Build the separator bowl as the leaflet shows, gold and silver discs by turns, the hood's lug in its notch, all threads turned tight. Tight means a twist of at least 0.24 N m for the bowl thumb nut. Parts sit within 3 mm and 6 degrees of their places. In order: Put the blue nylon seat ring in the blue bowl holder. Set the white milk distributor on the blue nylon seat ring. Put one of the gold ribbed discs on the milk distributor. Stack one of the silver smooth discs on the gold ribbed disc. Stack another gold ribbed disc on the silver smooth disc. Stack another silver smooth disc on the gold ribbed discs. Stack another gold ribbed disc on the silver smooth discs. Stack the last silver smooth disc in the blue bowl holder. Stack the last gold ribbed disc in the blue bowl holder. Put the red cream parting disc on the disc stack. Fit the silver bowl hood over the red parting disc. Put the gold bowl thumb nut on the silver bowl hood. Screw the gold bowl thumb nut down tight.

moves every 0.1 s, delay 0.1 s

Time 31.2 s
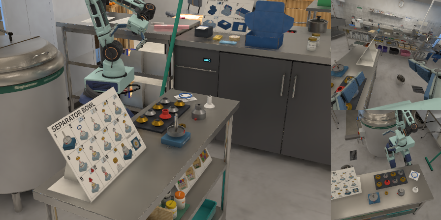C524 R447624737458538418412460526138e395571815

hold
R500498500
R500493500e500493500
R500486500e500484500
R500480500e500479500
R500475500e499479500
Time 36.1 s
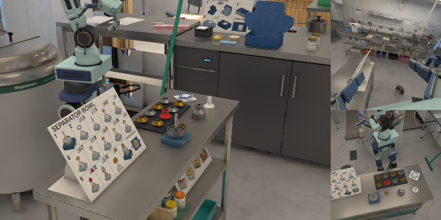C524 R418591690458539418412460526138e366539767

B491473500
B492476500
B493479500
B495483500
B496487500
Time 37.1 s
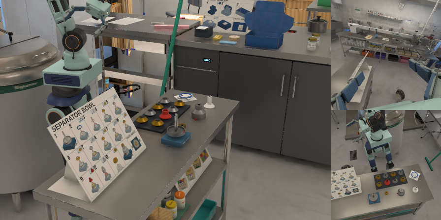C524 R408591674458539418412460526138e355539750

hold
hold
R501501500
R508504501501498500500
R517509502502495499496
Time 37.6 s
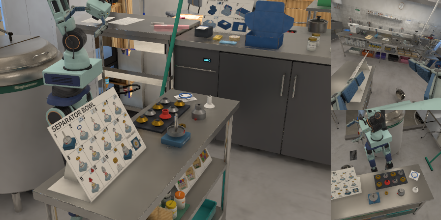C524 R408591674458538418412460526138e356538750

R530516504504492498500
R541522506506488498493
R547525508507486498500
R547525509507486498496
R548527511507486497500
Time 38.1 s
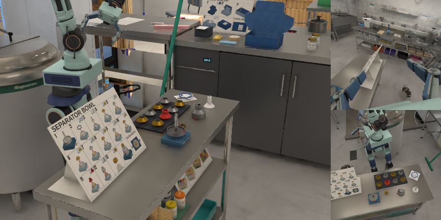C524 R428602677476547415408461505129e364536749

R548527513507486497497
R547527515507486497500
R546528517508486497497
R544528520507486497500
R543528522507485497497
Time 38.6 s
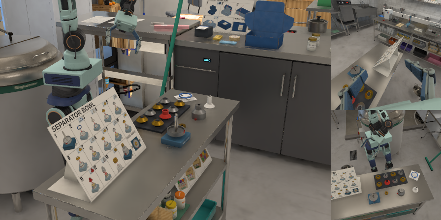C524 R451616684497557418408466480122e377534749

R542529524507485497500
R541529526508486497496
R539529527508486497500
R538529529507485497497
R535528532507485497500
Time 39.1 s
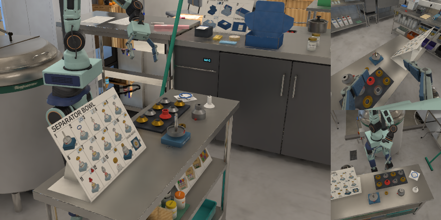C524 R476634699522568430417475450113e389534751

R534529534508485497496
R532529536508485498500
R529528537508485498497
R527527540508485497500
R525527541508485497496
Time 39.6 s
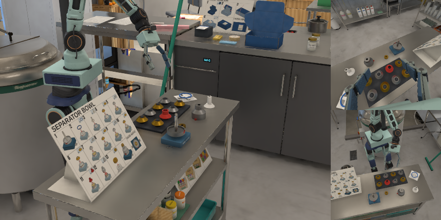C524 R494649718541575448433486427105e401536754

R524527542508484497500
R521524540507485497500
R515518531506489498500
R509512520504493499500
R504505509502496499500
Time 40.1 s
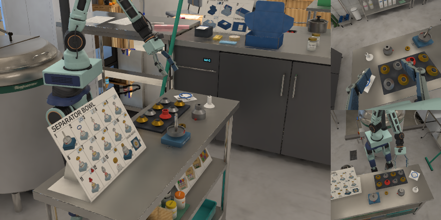C524 R505662738555578469452498412101e411539757

R501501502
R500499500
hold
R501501501501499500497
R503505504501498500500
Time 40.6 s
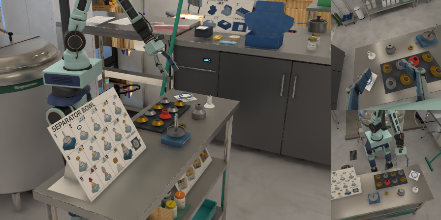C524 R505663740556578471454500411101e413539757

R507511510500496501496
R513520519500492502500e522510509
R518528527501489502500
R520533531501488502497
R521534532501487503496
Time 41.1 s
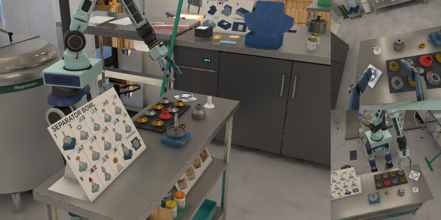C524 R511672748557579478465500406097e422544760

R521535532502487503500
R521535532502488502500
R520534530501490501500
R518533528501492501500
R513525520501495501500
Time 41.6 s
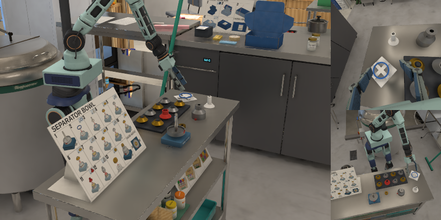C524 R523693766556583492487500401093e442557760

R508516512501497500500
R504507506
hold
hold
hold
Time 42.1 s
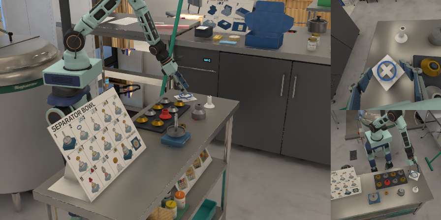C524 R526699771555583495491500400093e449564760

R500501500500502500500
R500502501500505500495
R499507503500509500500
R499512503499511500493
R499513502499507500500
